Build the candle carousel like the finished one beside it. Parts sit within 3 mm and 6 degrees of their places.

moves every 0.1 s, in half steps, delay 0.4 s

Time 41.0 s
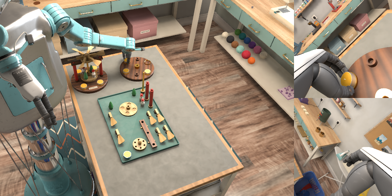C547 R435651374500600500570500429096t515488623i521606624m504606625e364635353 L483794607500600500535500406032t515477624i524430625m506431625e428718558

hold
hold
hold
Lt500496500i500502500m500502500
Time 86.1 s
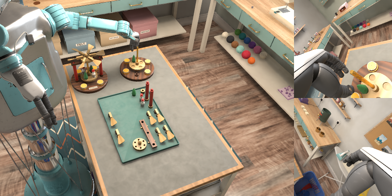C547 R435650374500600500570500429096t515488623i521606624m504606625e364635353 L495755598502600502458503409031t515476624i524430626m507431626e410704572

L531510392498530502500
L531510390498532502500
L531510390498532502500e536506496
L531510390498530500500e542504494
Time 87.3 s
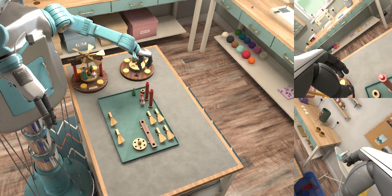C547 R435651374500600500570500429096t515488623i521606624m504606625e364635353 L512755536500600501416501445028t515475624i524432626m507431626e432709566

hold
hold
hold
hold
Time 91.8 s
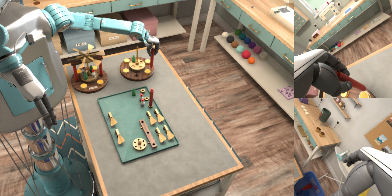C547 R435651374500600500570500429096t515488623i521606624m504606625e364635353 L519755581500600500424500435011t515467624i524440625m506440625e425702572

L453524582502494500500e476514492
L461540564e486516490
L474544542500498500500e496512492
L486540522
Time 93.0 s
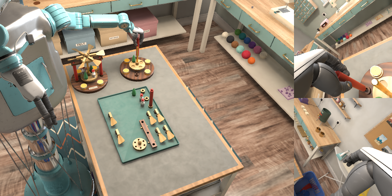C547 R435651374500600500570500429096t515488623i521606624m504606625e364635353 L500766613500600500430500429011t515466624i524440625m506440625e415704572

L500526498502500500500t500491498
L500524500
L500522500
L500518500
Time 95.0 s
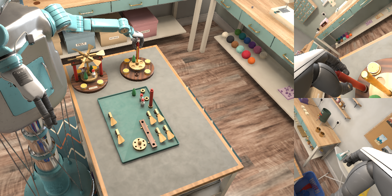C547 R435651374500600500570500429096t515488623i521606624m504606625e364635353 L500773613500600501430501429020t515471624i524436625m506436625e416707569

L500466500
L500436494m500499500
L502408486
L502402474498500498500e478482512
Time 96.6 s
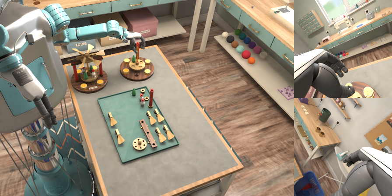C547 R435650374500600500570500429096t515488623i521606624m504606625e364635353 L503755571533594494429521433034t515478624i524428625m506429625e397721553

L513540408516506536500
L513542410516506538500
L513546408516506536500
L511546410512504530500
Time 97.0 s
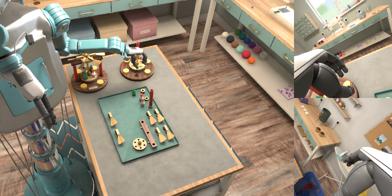C547 R435651374500600500570500429096t515488623i521606624m504606625e364635353 L505764549517598502423515438034t515478624i524428625m506429625e404727546

L509548418508504522500
L507544436504502514500
L504538460502502506500
L502526480
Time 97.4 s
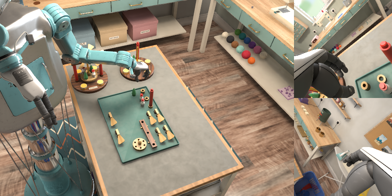C547 R435651374500600500570500429096t515488623i521606624m504606625e364635353 L507774531494599513419503441034t515478624i524428625m506429625e419732537

hold
hold
hold
L500520500
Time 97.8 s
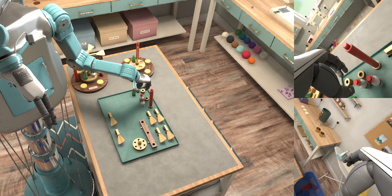C547 R435651374500600500570500429096t515488623i521606624m504606625e364635353 L507780524490598515418500442034t515478624i524428625m506429625e424734530

L500540500
L500554500
L500556500t500496500i500502500m500502500e502500496
L500546500i500504500m500504500
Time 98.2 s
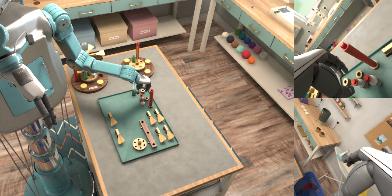C547 R435651374500600500570500429096t515488623i521606624m504606625e364635353 L508782523490598514418500442034t515478624i524428625m506429625e424734530

L500530500t500496500
L498514500i500499500m501500500
L498506500t500494499i500501500m500501500
Lt500499500i500499500m501500500
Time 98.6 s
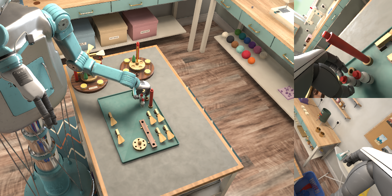C547 R435651374500600500570500429096t515488623i521606624m504606625e364635353 L508793524490598514418500442028t515475624i524431625m506432625e424734529

Lt500496499i500503500m500502500
Lt500502500i500501500m500501500
Lt499500500
Lt499498500i500504500m500504500
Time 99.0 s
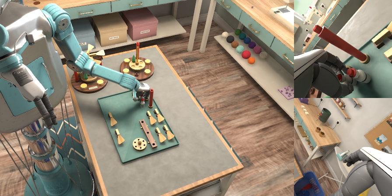C547 R435651374500600500570500429096t515488623i521606624m504606625e364635353 L507795523490598514418500442024t516471624i524431625m506432625e424735528

hold
Lt500497500i500504500m500505500
Lt500502500i500504500m500502500
Lt501499500i500501500
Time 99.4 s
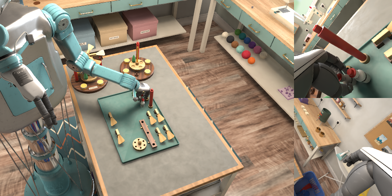C547 R435651374500600500570500429096t515488623i521606624m504606625e364635353 L507795523490598514418500442022t515471624i524433625m507434625e424735528

Lt501495499m500501499
hold
L500498500t500494499i499502499m500502499
L502482506t500496499
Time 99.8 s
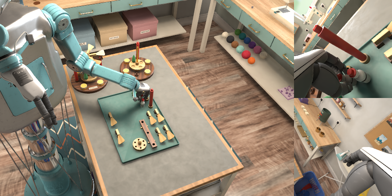C547 R435651374500600500570500429096t515488623i521606624m504606625e364635353 L507794523490598514418500442019t515471624i524437625m507437625e424735528

L504464516500498500500
L510454548500492500500
L519456582500484500500
L525464604500474500500
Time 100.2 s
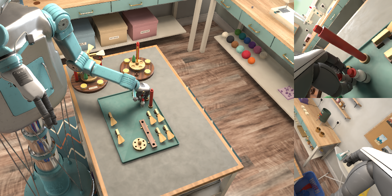C547 R435651374500600500570500429096t515488623i521606624m504606625e364635353 L507793524490598514418500442017t515469624i524436625m507437625e424734529

L525474612500464500500
L525478614500460500500e542482524
L525480614500460500500
L525480616502460500500
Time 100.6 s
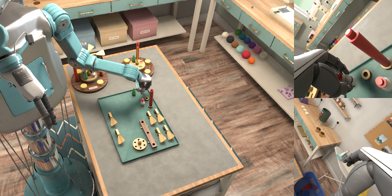C547 R435650374500600500570500429096t515488623i521606624m504606625e364635353 L511784538489599513425500434018t515469624i524436625m507437625e426732534

L525482616502460500500
L523482616502460500500
L519484616500460500500
L505488612500460500500
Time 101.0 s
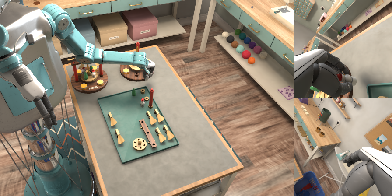C547 R435651374500600500570500429096t515488623i521606624m504606625e364635353 L516780562485599509447500415018t515469624i524436625m507437625e436728538

L489492606502462500500
L465502584502470500500
L445510559502478500500
L440514533502486500500
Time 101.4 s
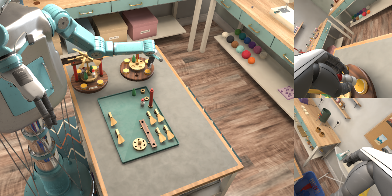C547 R435651374500600500570500429096t515488623i521606624m504606625e364635353 L519777589483598503478499403017t515469624i524436625m507437625e450720543

L454510514
L476506504
L490504500
hold
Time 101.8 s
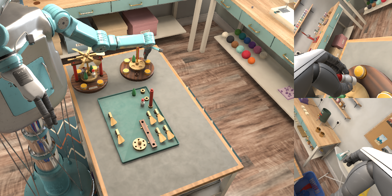C547 R435651374500600500570500429096t515488623i521606624m504606625e364635353 L510778599483598501492500400017t515469624i524436625m507437625e448718547

L500500498t499496499i500502500
hold
L500506498
L500520498
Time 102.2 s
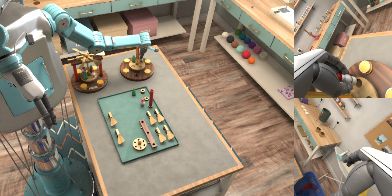C547 R435651374500600500570500429096t515488623i521606624m504606625e364635353 L506779600483598501492500400017t515469624i524436625m507437625e445719547

L500530496
L500528498
L500520498
hold
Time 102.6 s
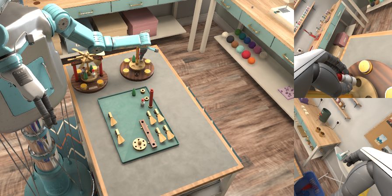C547 R435651374500600500570500429096t515488623i521606624m504606625e364635353 L506782599482598501492500400017t514469624i524436625m507437625e445719547

hold
hold
L500492500
L500482500
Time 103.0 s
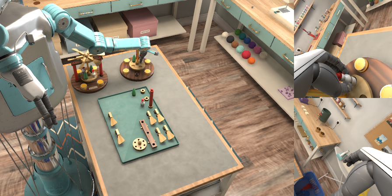C547 R435651374500600500570500429096t515488623i521606624m504606625e364635353 L506785599483598502492500400017t514469624i524436625m507437625e447719546

L500482500
hold
hold
hold
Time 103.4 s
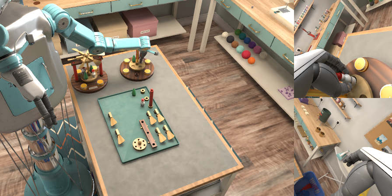C547 R435651374500600500570500429096t515488623i521606624m504606625e364635353 L506783599483598502492500400017t514469624i524436625m507437625e446720546

L500508502500500496500
L500514504502500492500
L498516502
L500512500
L502508500
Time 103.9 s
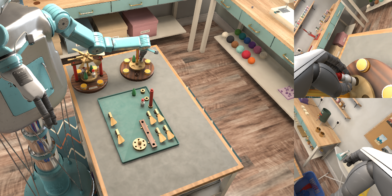C547 R435651374500600500570500429096t515488623i521606624m504606625e364635353 L506783599484599502492500400017t514469624i524436625m507437625e445720546

hold
L500500500
Lt501496499
hold
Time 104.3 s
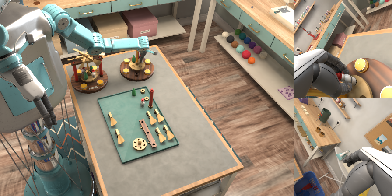C547 R435651374500600500570500429096t515488623i521606624m504606625e364635353 L506786599486599502492501400017t514469624i524436625m507437625e445720546

Lt501498500i500501500m500501500
Lt499500500i500501500m500500501
Lt499501500i500499500m500499500
Lt500502500i500498500m500498500
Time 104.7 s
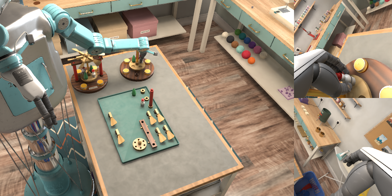C547 R435651374500600500570500429096t515488623i521606624m504606625e364635353 L506786599486599502492501400017t514469624i524436625m507437625e445720546

Lt500502500i500497500m500497499
Lt500503500i500497500m500497500
Lt500504500i500496500m500495500
Lt501504500
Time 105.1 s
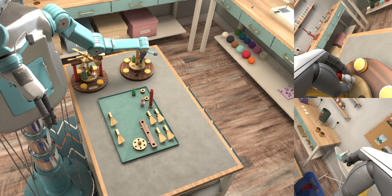C547 R435651374500600500570500429096t515488623i521606624m504606625e364635353 L506786599486599502492501400020t514471624i524435626m507436625e445720546

hold
hold
L506494500
L516484498
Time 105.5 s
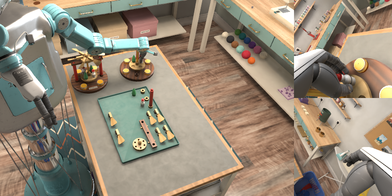C547 R435651374500600500570500429096t515488623i521606624m504606625e364635353 L506786599486599502492501400028t514474624i524431626m507431625e445720546

L536472492500504500500t500502500i500498500m500499500
L564468481500512500500
L568470467500520500500
L549476451500524500500
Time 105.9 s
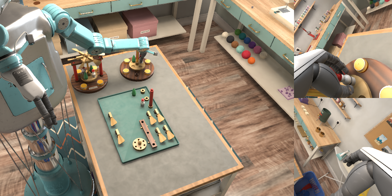C547 R435651374500600500570500429096t515488623i521606624m504606625e364635353 L507785599486599502492501400031t515476624i524430626m507430625e446720546

L515486432500526502500e466524492
L479494412500532502500
L457500398500536502500
L451502395500538502500
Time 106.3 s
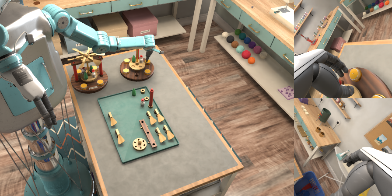C547 R435651374500600500570500429096t515488623i521606624m504606625e364635353 L520778593486599504480501402034t515477624i524429626m507429625e452717544

L451502395500538502500
L451502395498538502500
L451502393498538502500
L451502393500538504500e434512493
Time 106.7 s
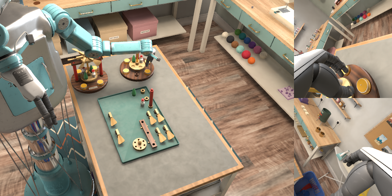C547 R435650374500600500570500429096t515488623i521606624m504606625e364635353 L515777576487599508459502409034t515478624i524428626m507429625e436727542

L455504400500534504500e446508495
L459508412498526502500e458506488
L469514430498516500500e470506484
L480516454
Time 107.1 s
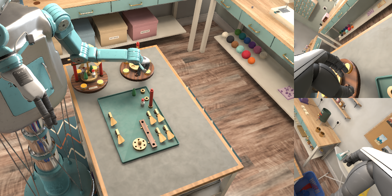C547 R435651374500600500570500429096t515488623i521606624m504606625e364635353 L505777554488599511436501423034t515478624i524428626m507429625e420731539

L490514476
L496508490
L500504498500500502500
hold
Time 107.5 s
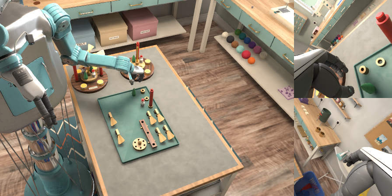C547 R435651374500600500570500429096t515488623i521606624m504606625e364635353 L497780536489599513424501435034t515478624i524428626m507429625e413732536

hold
L500518500
L500538502
L498554502
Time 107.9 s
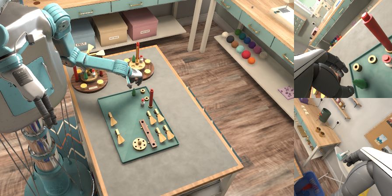C547 R435651374500600500570500429096t515488623i521606624m504606625e364635353 L496781535489598513424500435034t515478624i524428626m507429625e413733536

L500556500t501497500i500504500m500503500
L500546498t501495500i500506500m500505500e504500500
L500530500e506498510
L500516502t500496499i499503499m500502499
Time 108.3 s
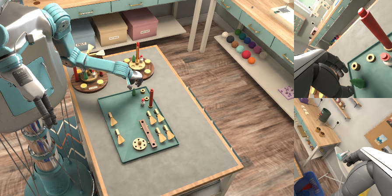C547 R435651374500600500570500429096t515488623i521606624m504606625e364635353 L496788535488598513424500435034t515478624i524428626m507429625e413733534

Lt500499500i500501500m500501500
L500500500t500499500i500501500m500501500
Lt500499500i500502500m500502500
Lt500500501i500500499m499500500
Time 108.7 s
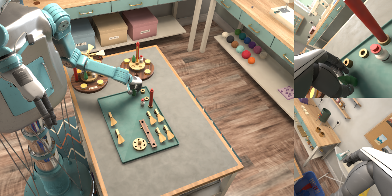C547 R435651374500600500570500429096t515488623i521606624m504606625e364635353 L496795535488598513424500435024t515473624i524434626m507434625e414733535

Lt500497500i500505500m500505500
Lt500496500
Lt500495500
Lt500498500i500501500m500505500
Lt500501500m500505500
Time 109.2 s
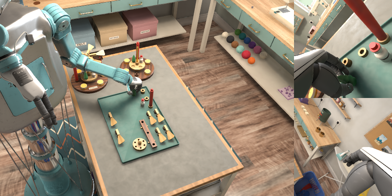C547 R435651374500600500570500429096t515488623i521606624m504606625e364635353 L496795535489598513424500435019t515471624i524437625m506437625e414733535

Lt500498499i500503499m500501499
Lt500494499i499504499
hold
hold
Lm499502500
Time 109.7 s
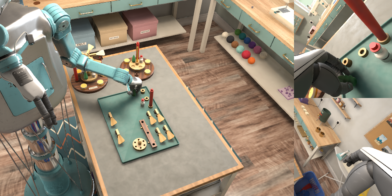C547 R435651374500600500570500429096t515488623i521606624m504606625e364635353 L496795535489598513424500435016t515471625i524439626m507441626e414733535

L500490502
L500472506
L506456526500504500500
L511450558500508500500
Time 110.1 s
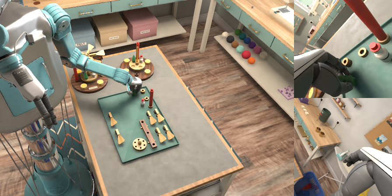C547 R435651374500600500570500429096t515488623i521606624m504606625e364635353 L496795535489598513424500435014t515469625i524439626m507439625e414733535

L515454584500514500500
L515464596500520500500
L517472602500522500500e495452578
L517476604500524500500
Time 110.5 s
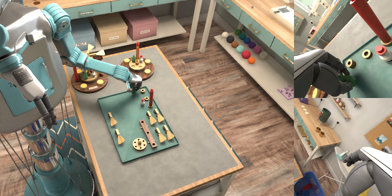C547 R435651374500600500570500429096t515488623i521606624m504606625e364635353 L497788539489598513423500436014t515469625i524440625m506440626e413731540

L517476604500524500500
L517478604500524500500
L517484596500520498500
L515492584500516498500
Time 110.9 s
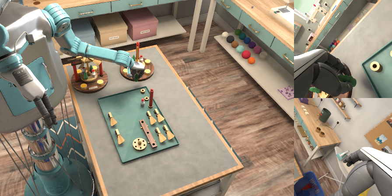C547 R435651374500600500570500429096t515488623i521606624m504606625e364635353 L501780562491598515414500450014t515469625i524440625m506440626e412722555

L511504564500510500500
L506514540
L502516520
hold
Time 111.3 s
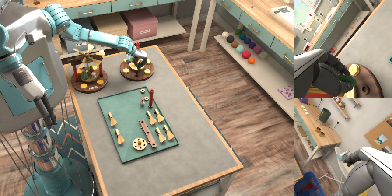C547 R435651374500600500570500429096t515488623i521606624m504606625e364635353 L504777580493599516407500462014t515469625i524440625m506440626e414712566

hold
hold
L502514500498500494500
L502528502494500490500
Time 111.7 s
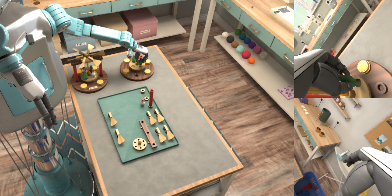C547 R435651374500600500570500429096t515488623i521606624m504606625e364635353 L505780587494599516406500465014t515469625i524440625m506440626e416710567

L500532502494500492500
L500526500
L500514500
hold
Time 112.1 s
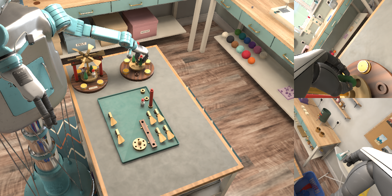C547 R435651374500600500570500429096t515488623i521606624m504606625e364635353 L506782588497599514406502465014t515469625i524440625m506440626e416712566

L500500500
hold
hold
Lt500498499i500501499m500501499
